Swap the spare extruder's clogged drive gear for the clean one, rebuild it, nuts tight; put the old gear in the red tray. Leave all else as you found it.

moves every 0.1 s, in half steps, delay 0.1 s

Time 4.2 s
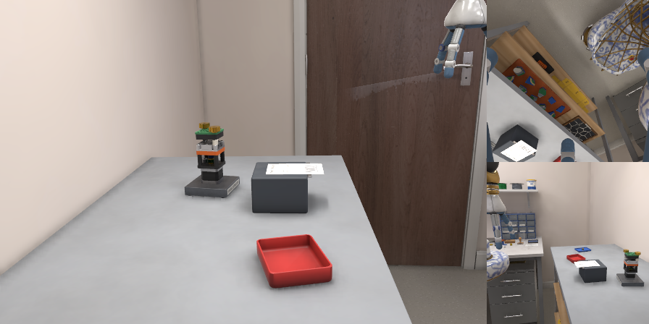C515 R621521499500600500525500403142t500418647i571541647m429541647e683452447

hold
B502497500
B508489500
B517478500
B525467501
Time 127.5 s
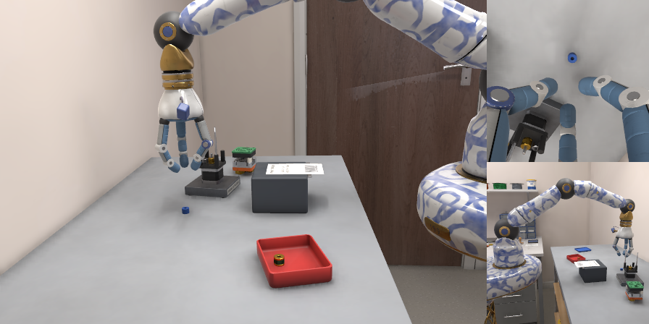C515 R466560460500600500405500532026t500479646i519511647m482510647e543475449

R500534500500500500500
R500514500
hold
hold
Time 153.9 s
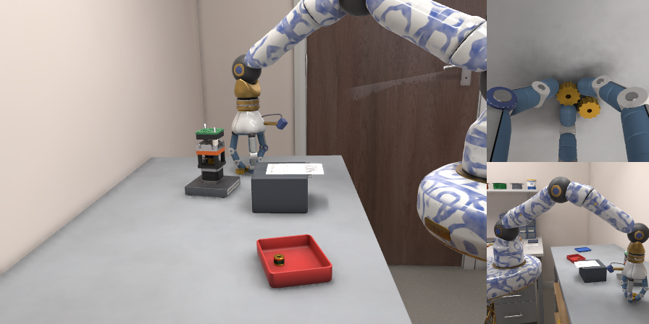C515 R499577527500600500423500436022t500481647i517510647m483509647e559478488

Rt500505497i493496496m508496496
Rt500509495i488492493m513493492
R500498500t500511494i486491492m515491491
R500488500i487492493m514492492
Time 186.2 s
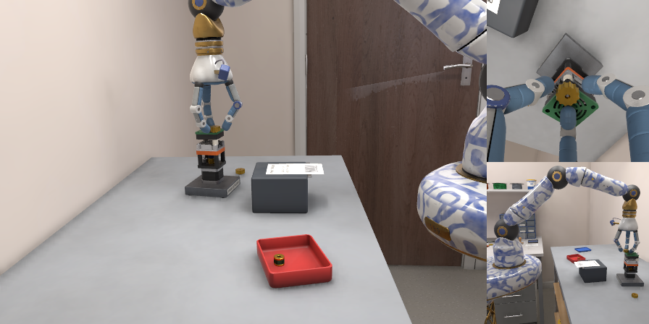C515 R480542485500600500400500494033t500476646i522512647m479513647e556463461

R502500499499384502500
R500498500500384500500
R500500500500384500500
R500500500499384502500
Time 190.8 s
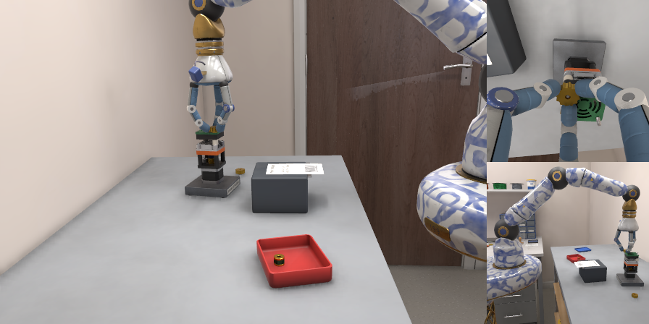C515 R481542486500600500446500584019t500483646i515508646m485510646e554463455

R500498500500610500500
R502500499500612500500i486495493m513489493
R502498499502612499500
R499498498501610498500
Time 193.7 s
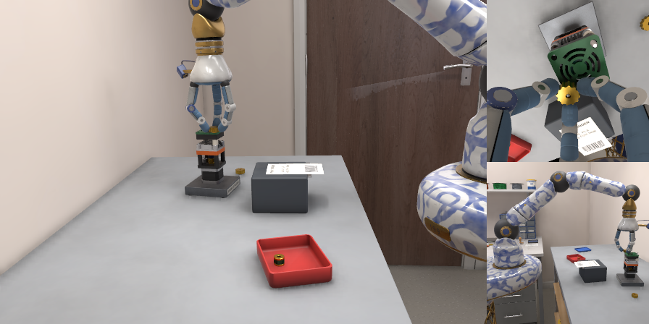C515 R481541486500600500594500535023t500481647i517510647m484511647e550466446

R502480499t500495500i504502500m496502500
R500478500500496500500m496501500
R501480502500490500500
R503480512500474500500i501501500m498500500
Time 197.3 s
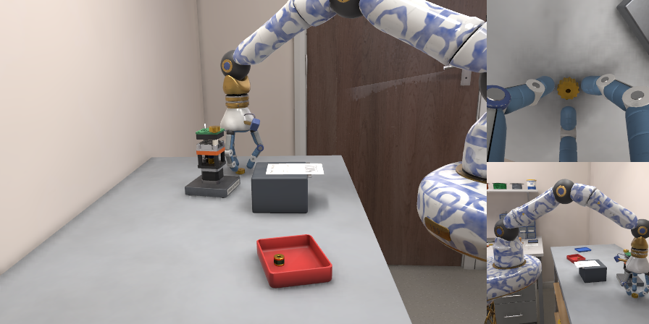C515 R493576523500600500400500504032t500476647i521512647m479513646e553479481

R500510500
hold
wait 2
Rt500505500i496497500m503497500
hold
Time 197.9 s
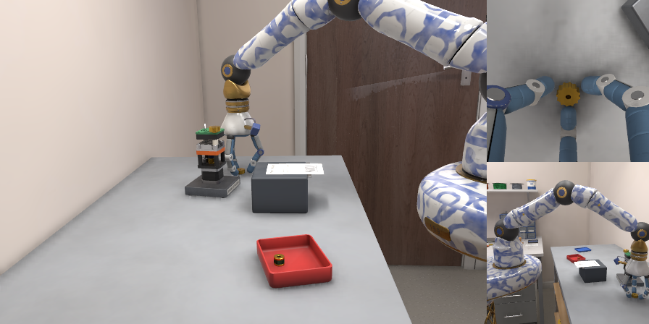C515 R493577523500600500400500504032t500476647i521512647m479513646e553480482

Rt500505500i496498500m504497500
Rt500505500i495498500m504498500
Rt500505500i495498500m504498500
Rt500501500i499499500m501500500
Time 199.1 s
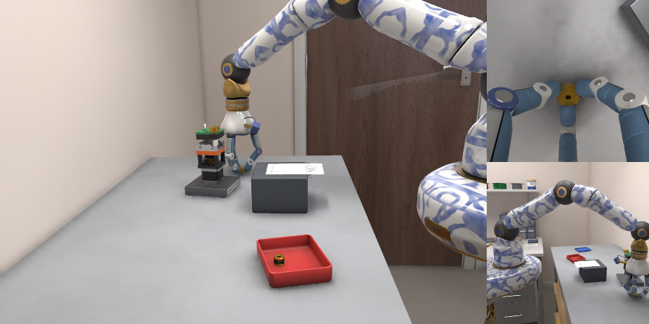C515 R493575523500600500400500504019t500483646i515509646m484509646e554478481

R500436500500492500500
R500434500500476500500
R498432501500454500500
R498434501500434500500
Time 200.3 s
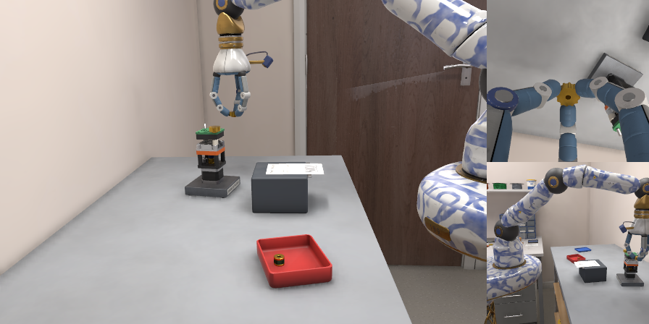C515 R490536518500600500480500402019t500483646i515509646m484509646e561469481

R470474461501406502500
R466486454501408502500
R463496450500412500500
R460500449500414500500
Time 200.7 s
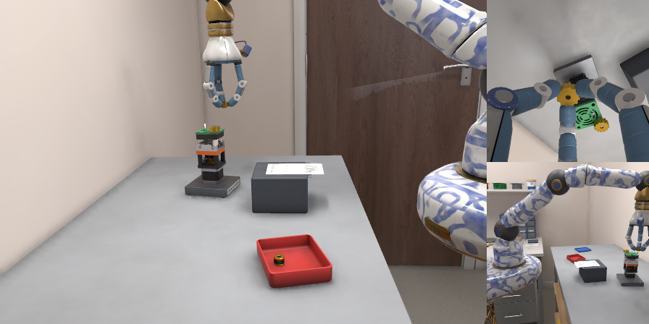C515 R484532511500600500540500408019t500483646i515509646m484509646e559470479

R461498453498422501500
R469500459498434501500
R477500469501452502500
R486500479501470502500
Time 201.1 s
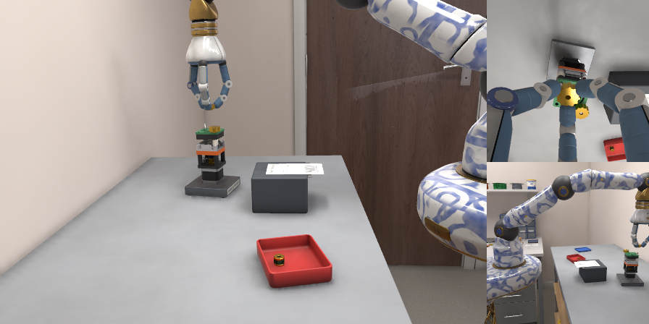C515 R476532501501600500583499444019t500483646i515509646m484509646e553475477

R493498490501484502500
hold
R500500500498498501500
R500500500
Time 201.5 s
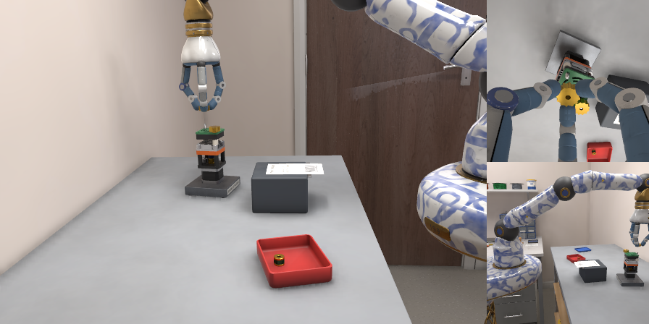C515 R474532498500600500591500458019t500483646i515509646m484509646e552476476

hold
hold
R501510502
R499522502
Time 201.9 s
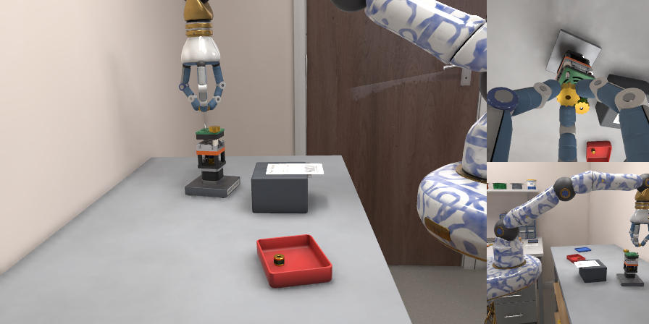C515 R474532498500600500591500458019t500483646i515509646m484509646e552476476

R499532502
R499536502502500499500
R501530502
R500520500500502500500
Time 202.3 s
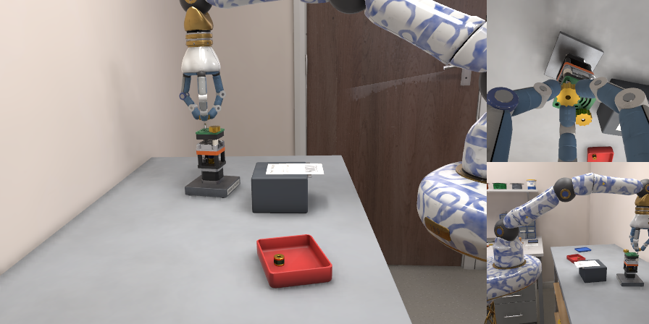C515 R474539499500600500591500458019t500483646i515509646m484509646e552477477

R500508500500516500500
R500502500500532500500
R500498500500550500500
R502498501500568500500
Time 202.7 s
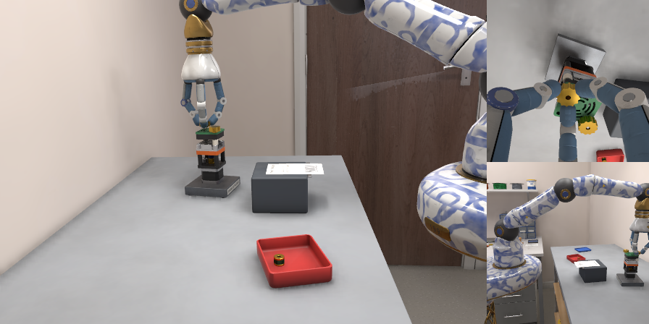C515 R474541498500600500585500448019t500483646i515509646m484509646e552477477

R502498499502590499500t500509496m513491493
R502498499501608498500
R502498499499616498500
R502498499500618500500
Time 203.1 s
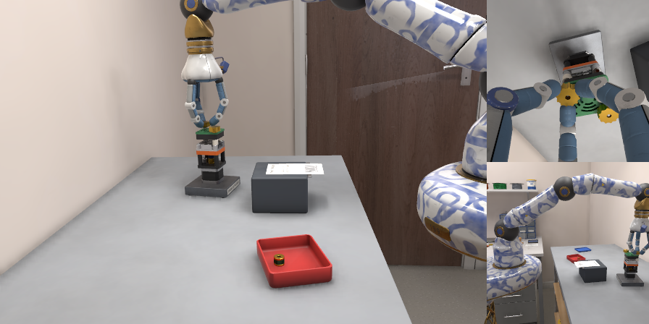C515 R474541498500600500527500404019t500483646i515508646m484509646e551475474

R502498499501618498500
R499498498501618498500
R499498498499618498500
R501498498500618500500
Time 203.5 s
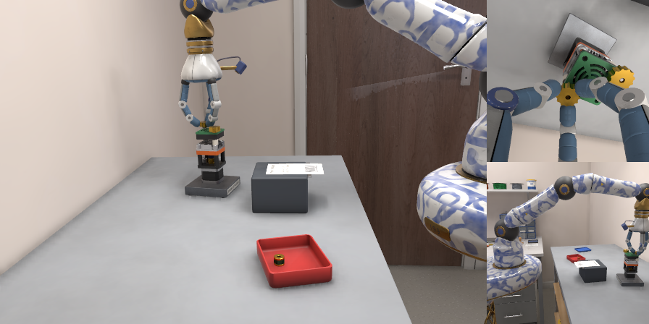C515 R474541498500600500444500417019t500483646i515508646m484509646e550474470

R499498498499618498500
R499498498501618498500
R499498498501618498500
R499498498500618500500
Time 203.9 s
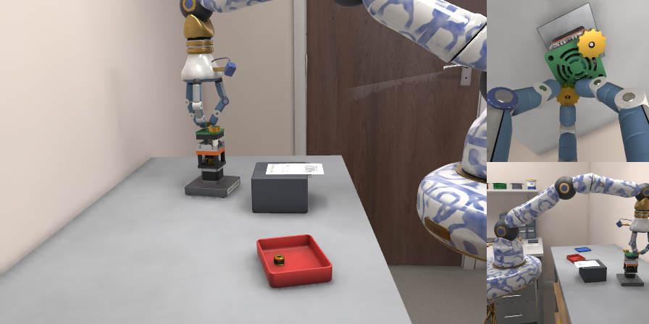C515 R474541498500600500400500490019t500483646i515508646m484509646e549474467

R499498498500618500500
R498498499500618500500
R498498499501618498500i487494494m512490493
R498498499501618498500
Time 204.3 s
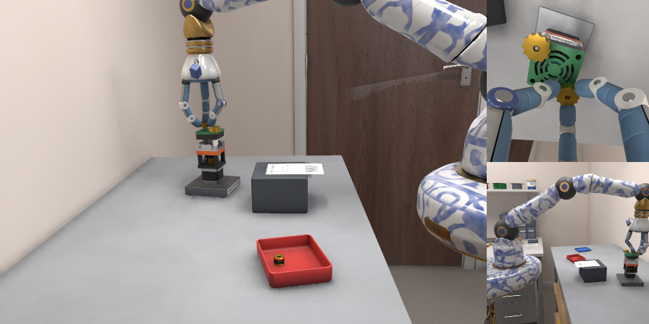C515 R474541498500600500429500570019t500483646i515508646m484509646e547475464

R498498499500618500500
R498498499500618500500
R498498499502618499500
R498498501502618499500
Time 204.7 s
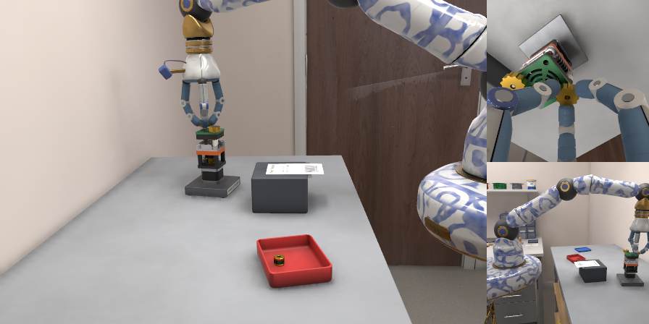C515 R474541498500600500508500600019t500483646i514509646m483508646e545476461

R498498501500618500500
R498498501500618500500i489492493m514492492
R500498500502618499500
R500498500502616499500
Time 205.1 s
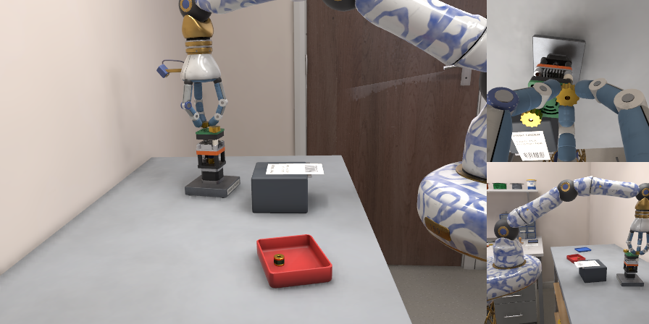C515 R474541498500600500581500558019t500483646i514509646m483509646e544476458

R498498501500608500500
R498498501500594500500
R500498500500572500500
R500498500500550500500t499509496i488493493m513489492
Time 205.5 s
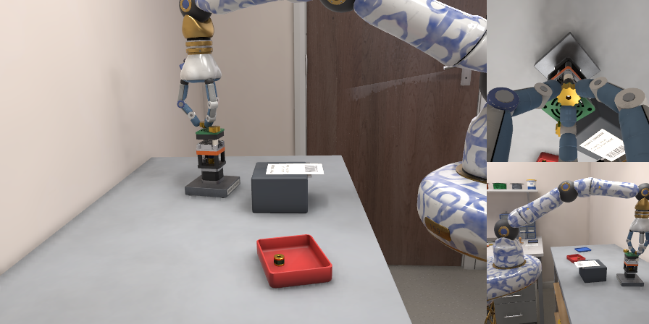C515 R474541498500600500599500487019t500484646i515509646m484510646e543477456

R500498500500526500500
hold
hold
Rt500507497i490495495m510492494
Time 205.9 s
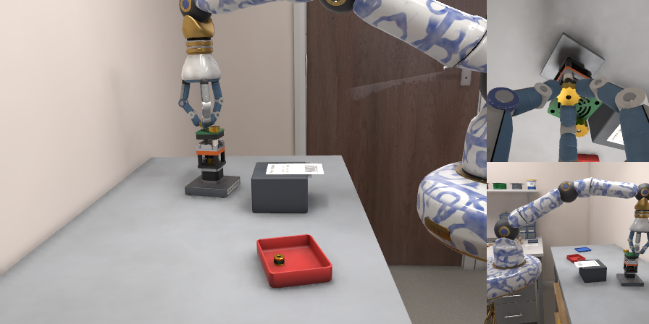C515 R474541498500600500596500471019t500483646i515508646m484510646e543477456

R498498501500498500500t500502499i497498498m503497498
R498498501500492500500t500499500i501500500m499500500
R500498500500484500500i501500500m499500500
R500500500500466500500t500498500i501500500m499500500
R501500502500448500500t500497500i501500500m498501500
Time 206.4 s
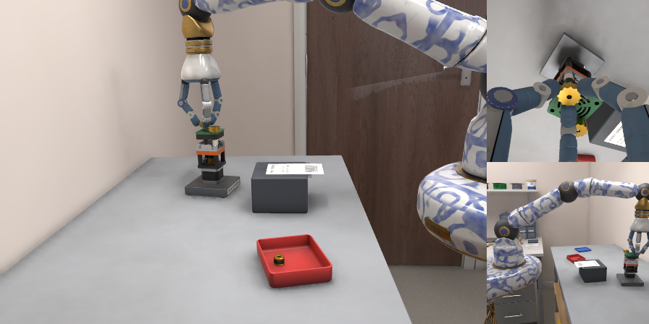C515 R474541498500600500598500479023t500482646i517510647m483510646e543477456

R501500502500426500500t500495500i503502500m496502500
R502500499500410500500t500495500m496502500
R502500499498398501500m498501500
R502500499498392501500
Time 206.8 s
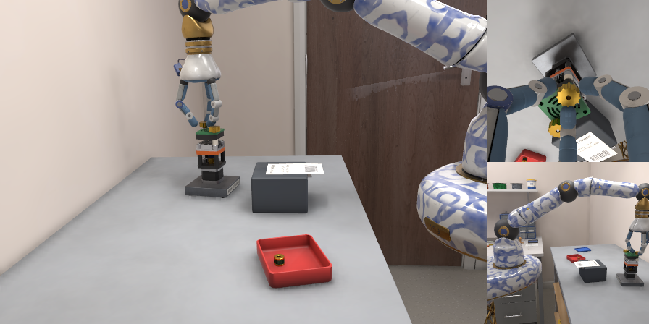C515 R474541498500600500593500536031t500477646i520512647m479512646e544477458

R500500500499390502500
R500498500501388502500i501500500
R500498500500388500500
R500500500500388500500
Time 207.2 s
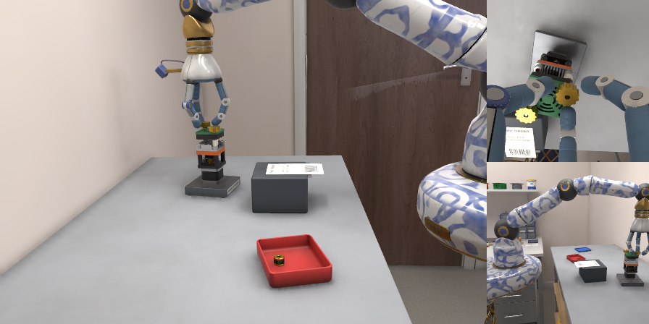C515 R474541498500600500537500593033t500476646i521512647m479512647e545475461

R502500499498388501500
R502498499498388501500
R502500499498388501500
R500500500499388502500
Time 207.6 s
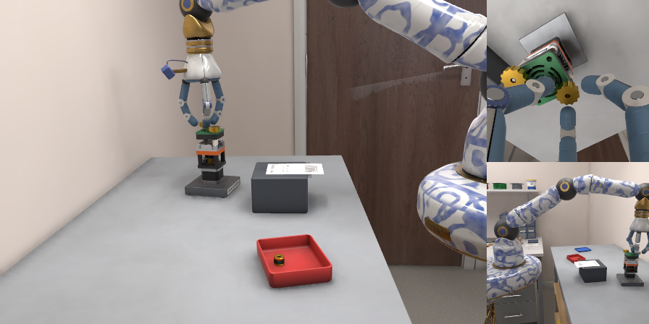C515 R474541498500600500457500590033t500476646i521512647m479512647e547475464

R500500500501388502500
R502500499500388500500
R500500500500390500500
R500500500498388501500
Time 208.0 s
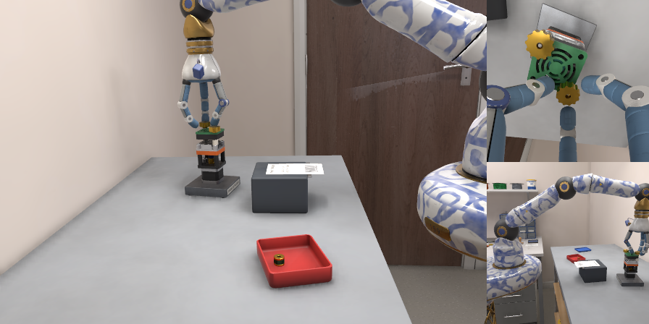C515 R474541498500600500404500529033t500476646i521512647m479512647e548474466

R502498499498388501500
R502500499499388502500e510498520
R500500500501388502500
R500498500501388502500
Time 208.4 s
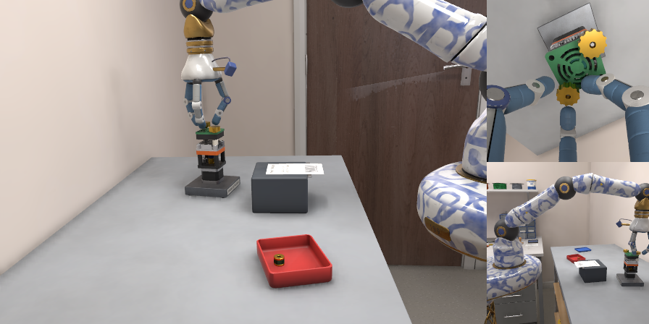C515 R474541498500600500414500449033t500476646i521512647m479512647e550474470

R499498498500388500500
R502500499500388500500
R502500499498388501500
R502500499498390501500
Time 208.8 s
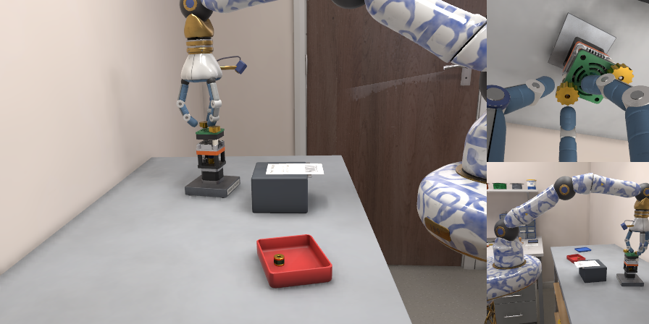C515 R474541498500600500480500402033t500476646i521512647m479512647e551475473

R500500500499398502500
R500500500501410502500
R500500500501432502500
R500500500500454500500
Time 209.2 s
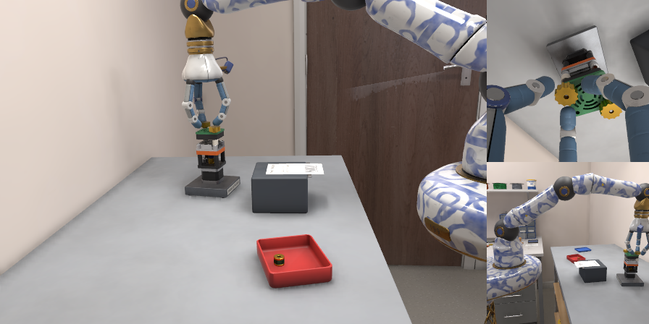C515 R474541498500600500549500413033t500476646i521512647m479512647e552475475

R500498500500476500500
hold
hold
hold
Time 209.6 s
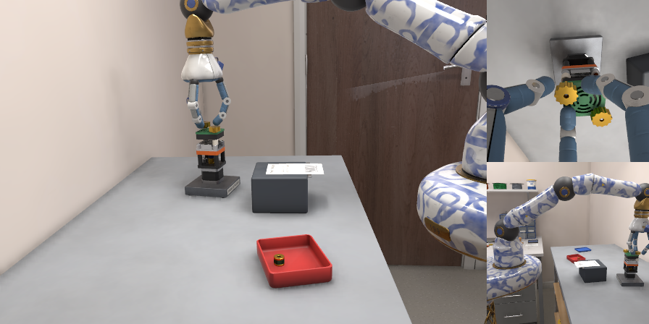C515 R474541498500600500562500421033t500476646i521512647m479512647e552475475

Rt500504500i495498500m504498500
R500500500
R500500500500502500500t500504500i495497500m504497500
Rt500504500i495497500m504497500
R500500500500502500500t500499500i495497500m504497500
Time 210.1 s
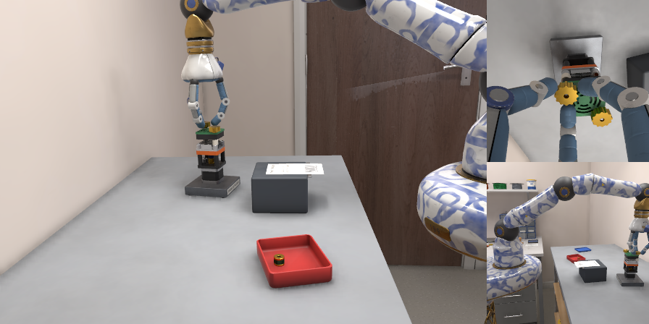C515 R474541498500600500561500421024t500480646i517510647m483510647e552476475

R500500500500504500500i495497500m502499500
R500500500500512500500t500504498i495497497m505497497
R501500502500524500500t500509497i490494494m510495495
R500500500500542500500t500509497
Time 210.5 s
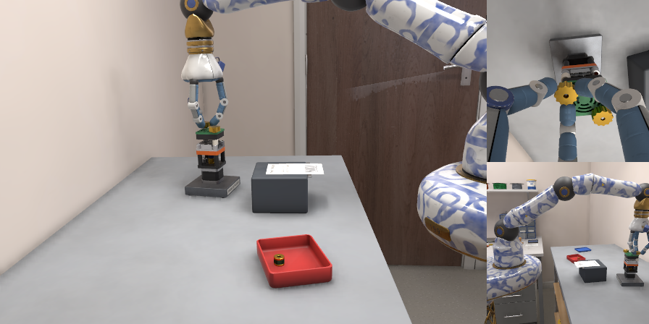C515 R474541498500600500556500417021t500480646i515508647m484509647e552475475

R500500500500560500500m509494495
R500500500500580500500i490496495m509493495
R500500500499596498500i489496494m509492494
R500500500499610498500t500508497i487495493m510491494
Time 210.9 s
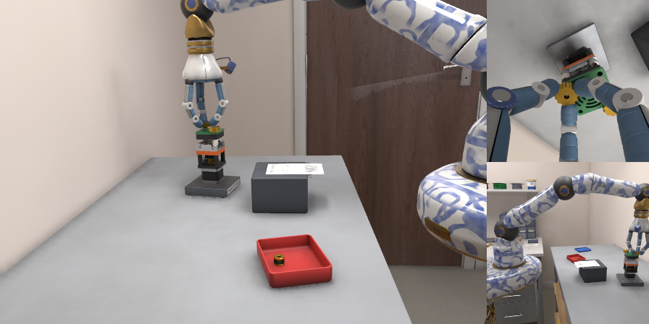C515 R474541498499600500509500400019t500481646i515507647m485510646e551475473

R500500500501618498500t500509496i486494493m512491493
R502498501501620498500t500510496i486494492m512490493
R501498502499620498500
R502500501499620498500
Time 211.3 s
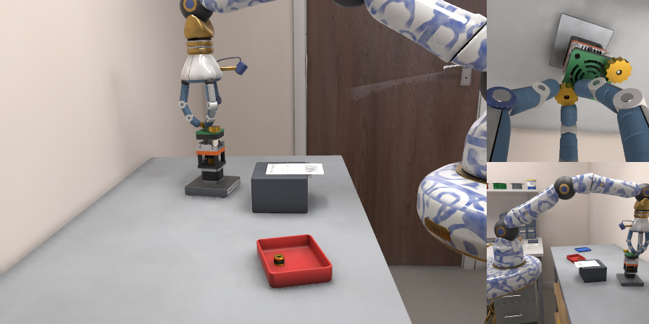C515 R474541498500600500438500421019t500482646i514508646m485510646e550474470

R502500501501620498500
R502498501501620498500
R502498499502620499500
R502500501500622500500
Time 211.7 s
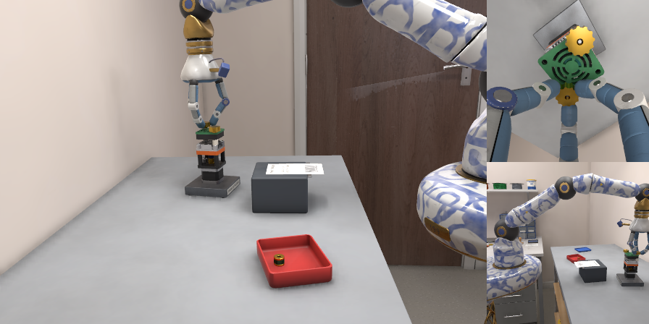C515 R474541498500600500400500509019t500483646i514509646m485510646e548474466

R502498501499622498500
R502498499499620498500i486494493
R502500499501620498500
R504500499501620498500
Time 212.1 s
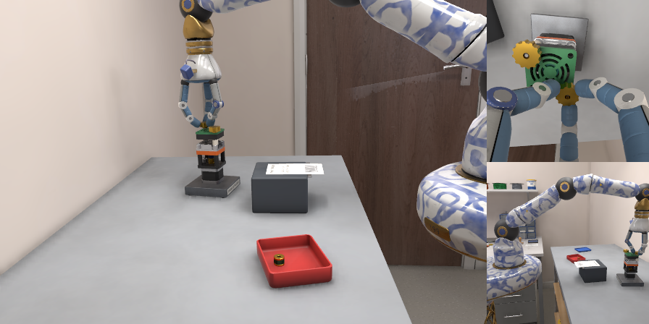C515 R474541498500600500445500583019t500482646i515509646m485510646e547475463

R502500499499620498500
R504500499500622500500
R504500499502622499500i484494493
R503498497501620498500
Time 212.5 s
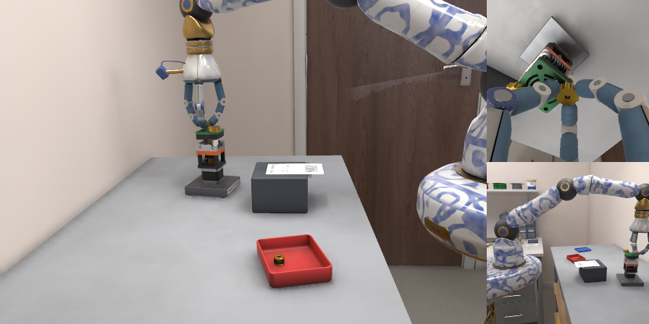C515 R474541498499600500531500595019t500482646i515509646m486510646e546475460

R501500498499618498500
R501500498499610498500
R501498498500596500500
R501500498500574500500
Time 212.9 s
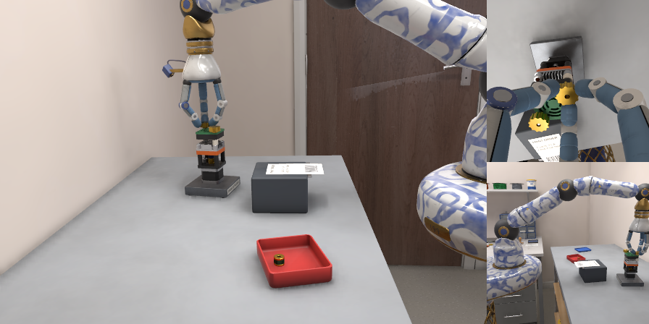C515 R474541498500600500591500541019t500482646i514508647m486510646e544476457

R501500498500550500500
R501500498499526498500
Rt500510495i485496492
hold
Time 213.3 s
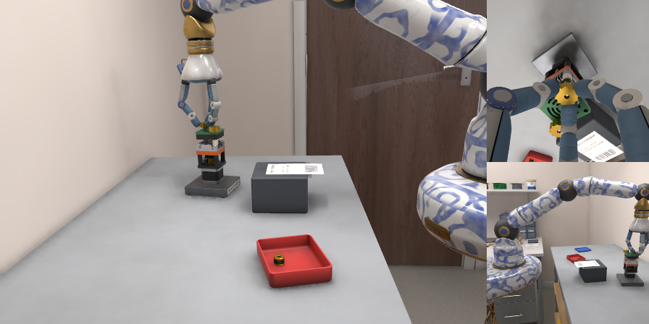C515 R474541498500600500599500510019t500482646i514508647m485510646e544476457

hold
Rt500505498i492498497m506495497
R501498496500498500500t500500501i500500501m501500500
R501498496500492500500t500499500i501500500m499501500
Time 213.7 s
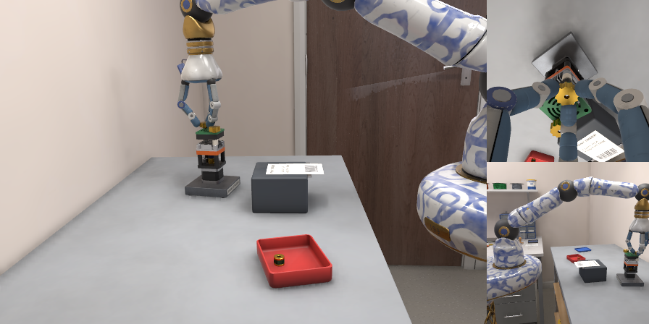C515 R474541498500600500599500510020t500481647i515509647m485510647e544476457

R501500498500484500500t500499500i501501500m499501500
R499502498500466500500t500498499i501501499m498501499
R499500498500446500500t500497499i501501499m497501499
R500500500500426500500t500496500i505503499m496502500
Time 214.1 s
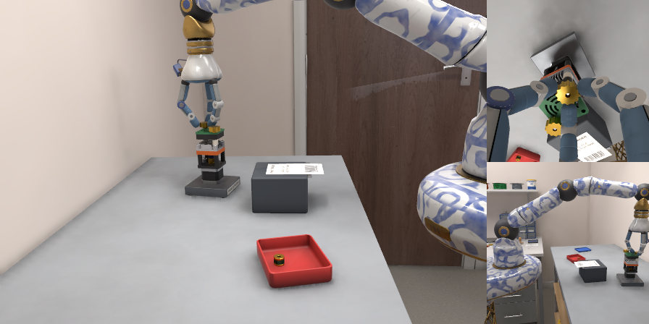C515 R474541498500600500594500534026t500478646i517511647m483511646e544476457

R501500502498410501500i505502499m496501501
R501500502498398501500
R500498500499392502500i501500500
R500498500501390502500
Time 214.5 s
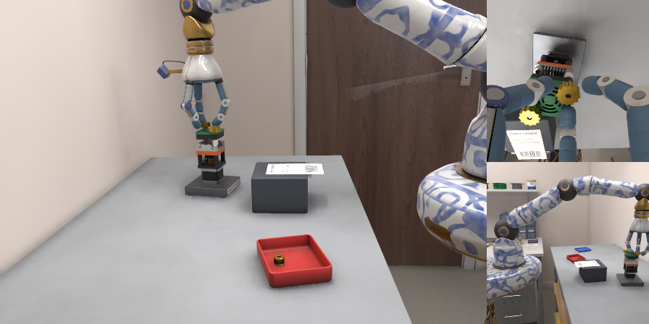C515 R474541498500600500556500583033t500476646i522513646m480512647e545476459

R500500500500388500500
R500500500498386501500
R500500500498386501500
R502498501501388502500
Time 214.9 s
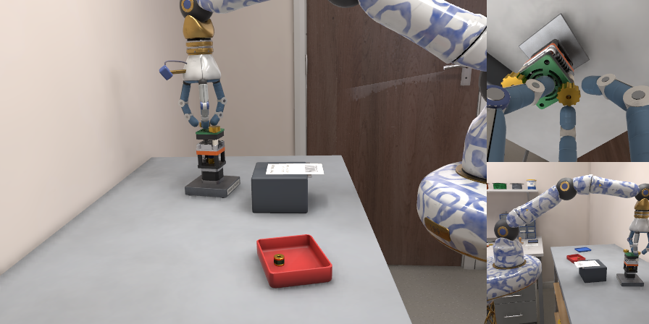C515 R474541498500600500466500594033t500476646i521512646m479512647e547475463

R502500499501388502500
R500500500498388501500
R500500500498388501500
R500500500500388500500
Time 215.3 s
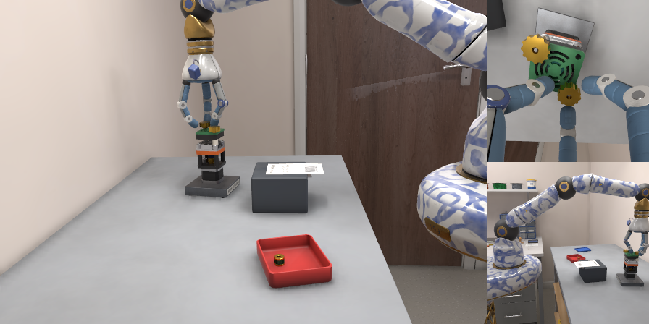C515 R474541498500600500412500548033t500476646i521512646m479512647e548474465

R500498500501388502500e508500521
R500500500499388502500
R501500502498388501500
R500498500500388500500
